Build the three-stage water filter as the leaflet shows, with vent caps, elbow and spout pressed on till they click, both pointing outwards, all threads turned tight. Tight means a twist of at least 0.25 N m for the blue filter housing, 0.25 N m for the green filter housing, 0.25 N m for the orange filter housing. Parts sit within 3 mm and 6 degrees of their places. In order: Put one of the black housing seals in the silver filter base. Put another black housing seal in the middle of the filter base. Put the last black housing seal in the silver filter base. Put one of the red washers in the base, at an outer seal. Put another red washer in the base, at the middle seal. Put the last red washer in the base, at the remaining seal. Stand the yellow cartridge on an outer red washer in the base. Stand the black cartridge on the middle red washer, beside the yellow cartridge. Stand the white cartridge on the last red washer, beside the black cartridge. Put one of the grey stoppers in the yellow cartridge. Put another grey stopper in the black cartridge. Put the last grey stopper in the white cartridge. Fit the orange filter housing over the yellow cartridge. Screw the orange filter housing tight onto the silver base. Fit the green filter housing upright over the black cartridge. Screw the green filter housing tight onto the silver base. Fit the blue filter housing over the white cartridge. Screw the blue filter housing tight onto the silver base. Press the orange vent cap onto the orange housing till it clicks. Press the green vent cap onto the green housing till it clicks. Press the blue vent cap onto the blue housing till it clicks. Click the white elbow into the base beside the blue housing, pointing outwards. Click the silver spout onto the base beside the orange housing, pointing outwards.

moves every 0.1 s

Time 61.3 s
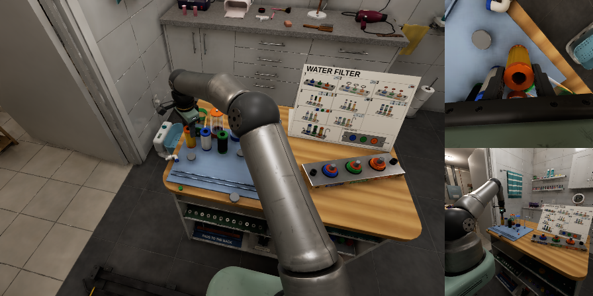C550 R469654398500600500439500580041e517569326

R500477500
R501456500500500500490
R503446499
R507447499
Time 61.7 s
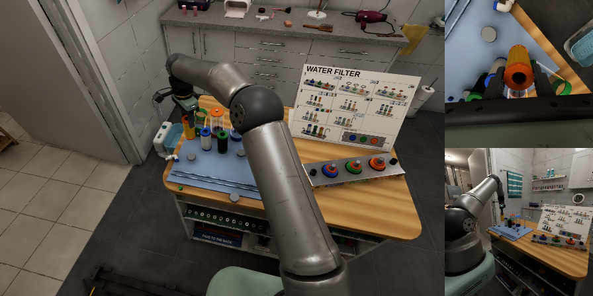C550 R470638398500600500439500580040e518563323

R517451497
R527457495
R538467494
R546479493
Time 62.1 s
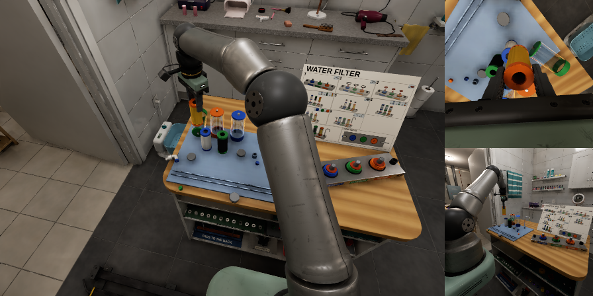C550 R481619396500600500439500580040e525552317

R551491491e534475486
R552499491
R553503491
R553504491
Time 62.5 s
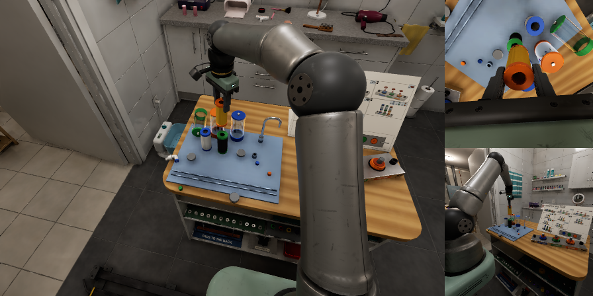C550 R504618392500600500439500580040e540542310

R553504491
R553505491
R552505491
R553505492
